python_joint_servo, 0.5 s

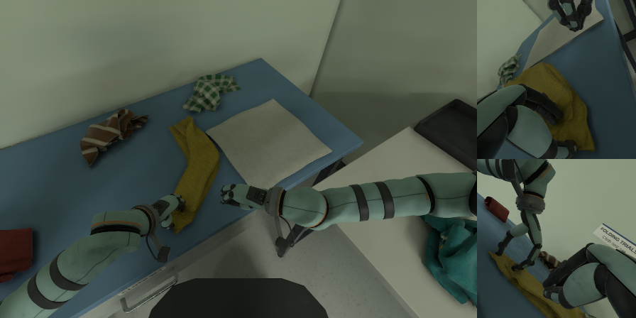R joints 59 50 -90 121 -38 -24 108, 356 31 867, 22 58 -79, 27 74 62, 0, tips 12 35 104, 18 42 105, 3 41 105. L joints 3 40 -32 138 38 -89 58, 334 162 814, 4 -1 -100, -94 34 -4, 32, tips 13 -17 104, 18 -62 105, 4 -61 105. Torso joints 250. Base. Head 0 48. Camera 131 0 1365, 57 0 -82, 0 -100 0
right.servo_j([1.023, 0.876, -1.570, 2.111, -0.672, -0.411, 1.890])
right.gripper.move(0.000)
right.move_thumb(0.012, 0.035, 0.104)
right.move_index(0.018, 0.042, 0.105)
right.move_middle(0.003, 0.041, 0.105)
left.servo_j([0.056, 0.703, -0.558, 2.412, 0.655, -1.549, 1.021])
left.gripper.move(0.032)
left.move_thumb(0.013, -0.017, 0.104)
left.move_index(0.018, -0.062, 0.105)
left.move_middle(0.004, -0.061, 0.105)
torso.move(0.250)
base.move(0.000, 0.000, 0.000)
head.move(0.000, 0.839)

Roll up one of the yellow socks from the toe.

right.servo_j([1.024, 0.876, -1.570, 2.111, -0.671, -0.411, 1.890])
right.move_thumb(0.013, 0.038, 0.103)
right.move_index(0.017, 0.040, 0.105)
left.servo_j([0.076, 0.693, -0.559, 2.393, 0.665, -1.555, 1.020])
left.gripper.move(0.019)
left.move_thumb(0.013, -0.023, 0.104)
left.move_index(0.018, -0.055, 0.105)
left.move_middle(0.004, -0.054, 0.105)
